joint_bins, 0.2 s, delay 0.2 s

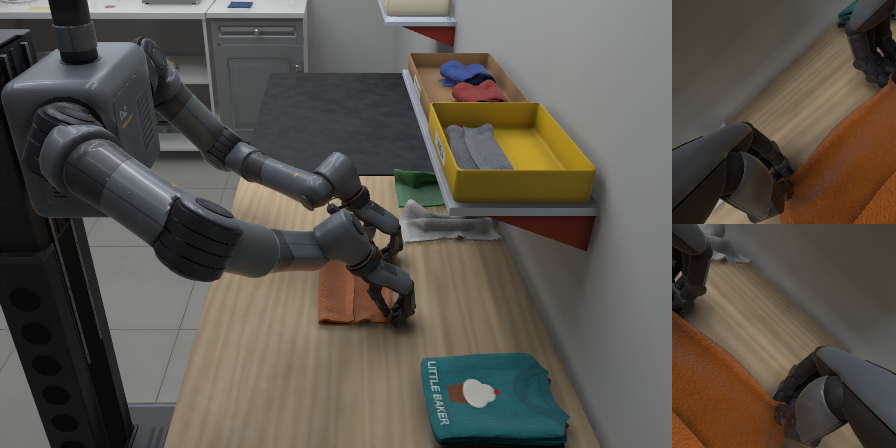R joints 66 55 -97 103 31 -49 88, 596 -117 16, -4 0 -100, 100 9 -4, 0, tips 17 45 120, 25 59 124, 6 58 123, -13 57 121. L joints 26 26 -44 97 11 -71 46, 593 75 16, -3 0 -100, -99 12 3, 0, tips 18 -45 120, 25 -60 124, 6 -59 123, -13 -56 121. Torso joints 681. Base. Camera 476 -1061 782, 1 86 -51, 100 -1 0

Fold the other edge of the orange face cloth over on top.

128 129 128 129 128 128 128 0 128 129 128 128 127 128 128 128 128 128 128 128 128 128 128 129 128 127 128 0 128 128 128 128 129 128 128 129 128 128 128 128 128 128 128 128
